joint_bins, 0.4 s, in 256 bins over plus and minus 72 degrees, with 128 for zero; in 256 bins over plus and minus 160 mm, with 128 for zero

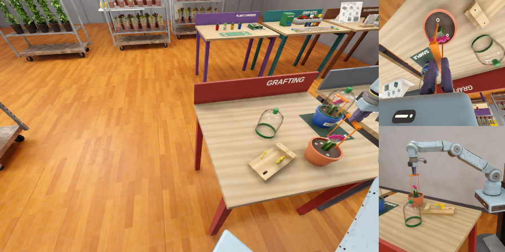R joints 4 51 19 40 -49 106 -57, 731 26 278, 5 0 -100, -52 85 -3, 11. Torso joints 541. Base. Camera 2 235 680, 54 44 -72, 63 -77 0

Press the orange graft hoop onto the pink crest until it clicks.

128 134 127 127 129 126 130 0 128 128 128 128
